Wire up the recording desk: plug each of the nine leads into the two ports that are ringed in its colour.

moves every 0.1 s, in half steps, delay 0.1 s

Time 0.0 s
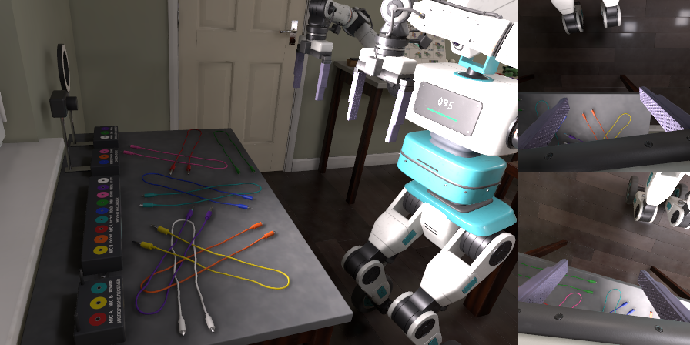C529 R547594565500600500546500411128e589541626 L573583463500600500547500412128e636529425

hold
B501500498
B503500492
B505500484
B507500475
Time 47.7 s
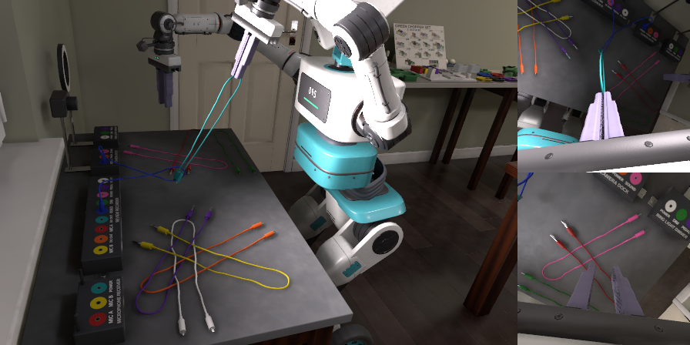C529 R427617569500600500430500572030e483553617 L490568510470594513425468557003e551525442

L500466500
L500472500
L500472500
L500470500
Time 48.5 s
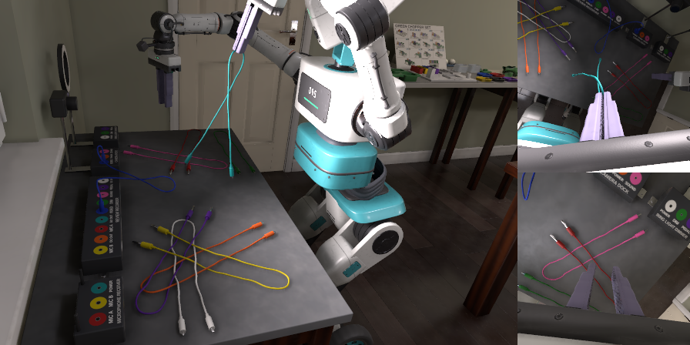C529 R427617569500600500430500572030e483553617 L490553510470595513425468557003e551522448

hold
L500500500
hold
hold
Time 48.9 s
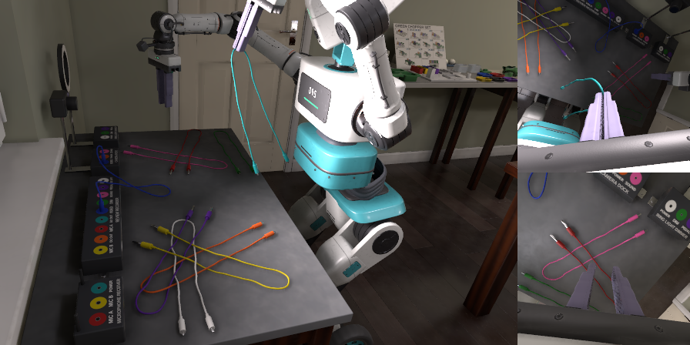C529 R427617568500600500430500572030e483553617 L490553510470594513425468557003e551522448

hold
hold
hold
hold
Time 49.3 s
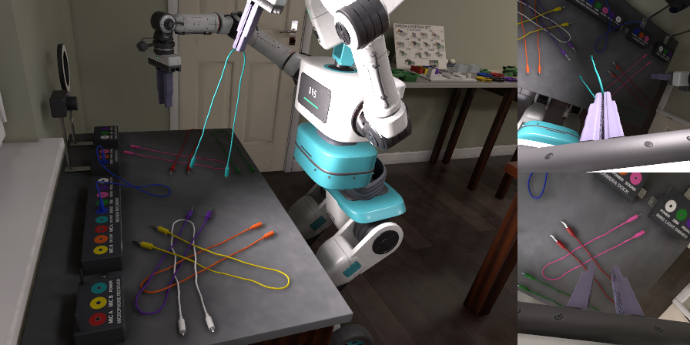C529 R427617568500600500430500572030e483553617 L490553510470594513425468557003e552522448

hold
hold
hold
hold
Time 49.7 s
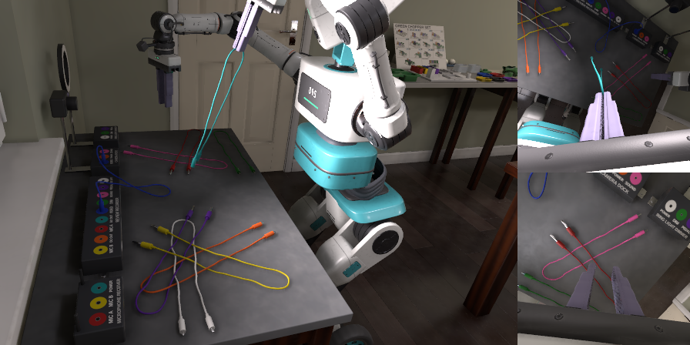C529 R427617569500600500430500572030e483553617 L490553510470594513425468557003e552522448

hold
hold
hold
hold
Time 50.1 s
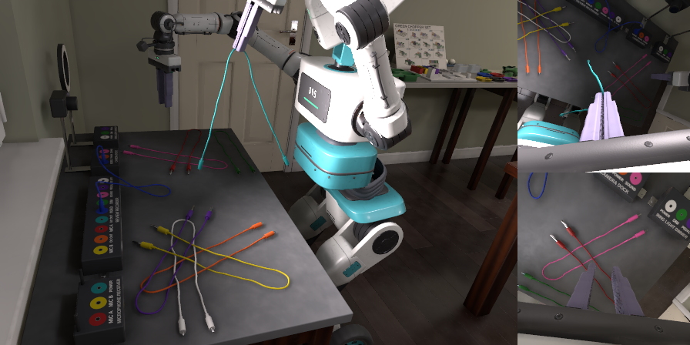C529 R427617569500600500430500572030e483553617 L490553510470594513425468557003e552522448

hold
hold
hold
hold
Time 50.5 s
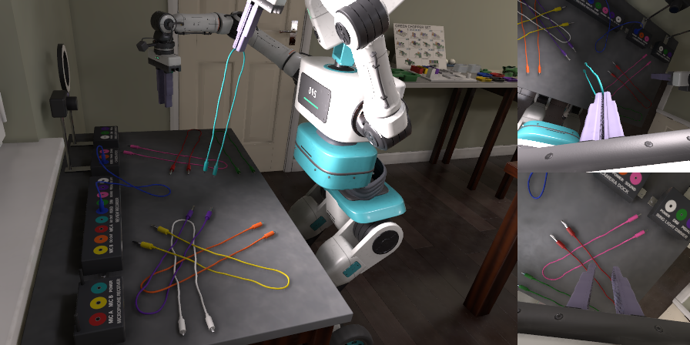C529 R427617569500600500430500572030e483553617 L490553510470594513425468557003e552522448

hold
hold
hold
hold
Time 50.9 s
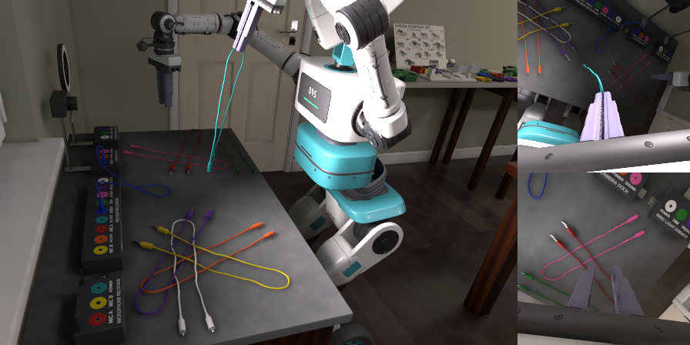C529 R427617568500600500430500572030e483553617 L490553510470594513425468557003e552522448

hold
hold
hold
hold
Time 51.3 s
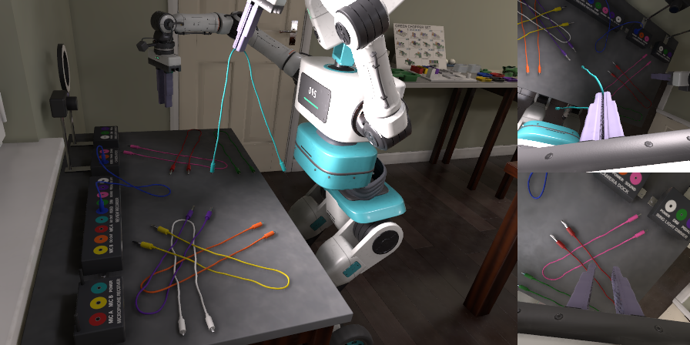C529 R427617568500600500430500572030e483553617 L490553510470594513425468557003e552522448

hold
hold
hold
hold
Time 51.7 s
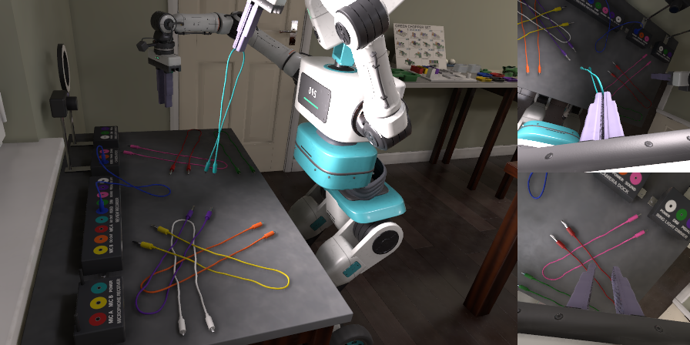C529 R427617568500600500430500572030e483553617 L490553510470594513425468557003e552522448

hold
hold
hold
hold
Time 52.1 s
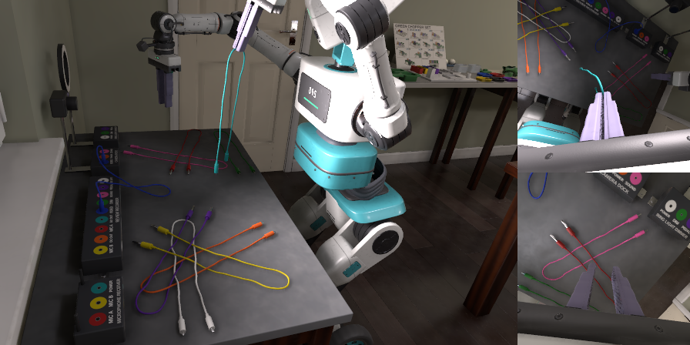C529 R427617568500600500430500572030e483553617 L490553510470594513425468557003e552522448

hold
hold
hold
hold
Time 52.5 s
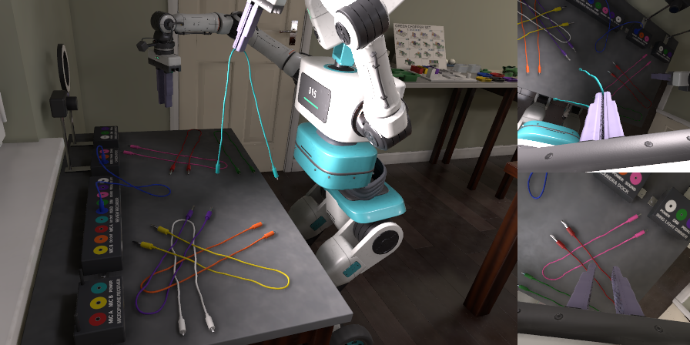C529 R427617568500600500430500572030e483553617 L490553510470594513425468557003e552522448

hold
hold
hold
hold
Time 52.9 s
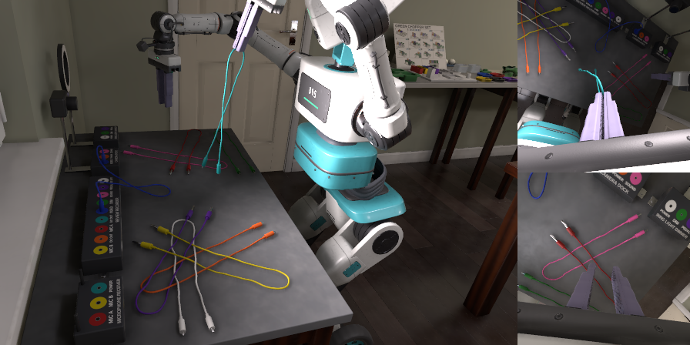C529 R427617568500600500430500572030e483553617 L490553510470594513425468557003e552522448

hold
hold
hold
hold
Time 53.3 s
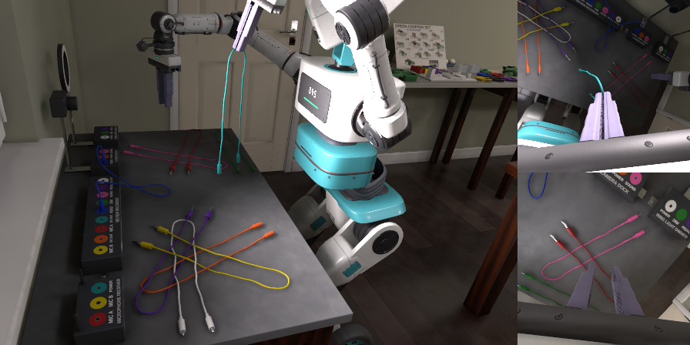C529 R427617568500600500430500572030e483553617 L490553510470594513425468557003e552522448

hold
hold
hold
hold
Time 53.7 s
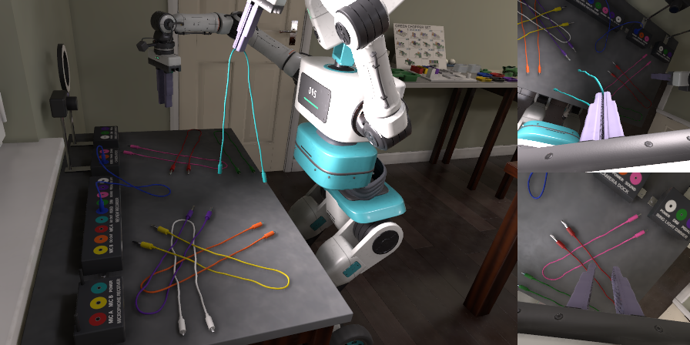C529 R427617568500600500430500572030e483553617 L490553510470594513425468557003e552522448

L505500507500504500500
L509500514500508500500
L514500520500514500500
L518498525500520500500
